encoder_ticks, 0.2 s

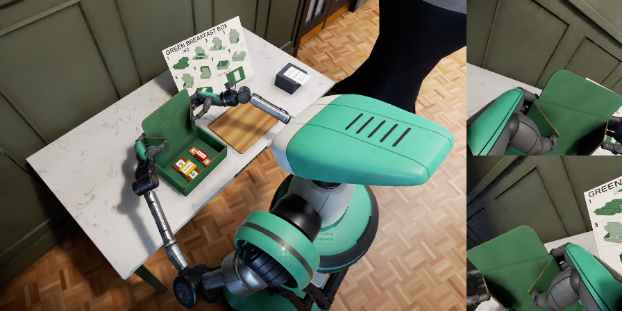R joints 25 28 -15 102 61 -44 46, 590 -95 986, 18 90 -40, 98 -17 5, 40, tips 15 19 124, 21 75 125, 4 72 126, -12 73 121, -27 75 109. L joints 31 29 -22 99 63 -40 46, 599 66 986, 14 -90 -40, -99 -13 -6, 38, tips 15 -19 125, 21 -72 125, 4 -72 125, -12 -73 121, -28 -74 110. Torso joints 264. Base. Camera 28 409 1864, 30 -44 -85, -80 -60 3
2333,2362,1882,3211,2743,1549,2569,40,15,19,124,21,75,125,4,72,126,-12,73,121,-27,75,109,2395,2380,1794,3169,2770,1595,2577,38,15,-19,125,21,-72,125,4,-72,125,-12,-73,121,-28,-74,110,264,0,0,2048

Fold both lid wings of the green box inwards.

2312,2354,1892,3197,2819,1589,2504,30,16,33,122,21,69,124,4,71,126,-12,70,121,-27,71,109,2376,2375,1805,3153,2853,1630,2506,33,15,-20,124,21,-68,125,4,-67,125,-12,-69,121,-27,-70,110,264,0,0,2048
